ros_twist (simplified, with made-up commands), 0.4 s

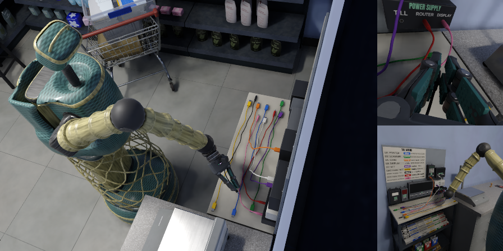R 816 -139 81, 73 -50 -46, -56 -83 1, 10. Base. Camera 1036 -681 1503, -31 46 -83, 92 35 -15

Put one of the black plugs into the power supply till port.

twist: {linear: {x: 0.045, y: 0.025, z: 0.015}, angular: {x: -0.07, y: -0.15, z: 0.69}}
gripper: {position: 0.000}
cmd_vel: {linear: {x: 0.000, y: 0.000}, angular: {z: 0.000}}
